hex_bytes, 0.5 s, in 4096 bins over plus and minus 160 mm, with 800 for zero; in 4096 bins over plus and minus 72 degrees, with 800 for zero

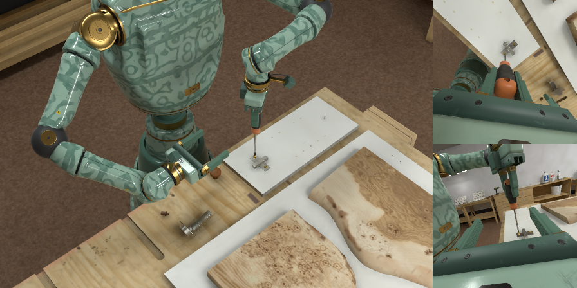R -30 1212 1112, 76 -10 65, 65 -1 -76, 96. L 95 1184 1185, 1 100 -1, -26 -1 -97, 31. Base. Camera 2274, -1 74 68, 100 1 0

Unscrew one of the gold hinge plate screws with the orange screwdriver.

8008008008008008002187F08048028017F7E13CC9800800800
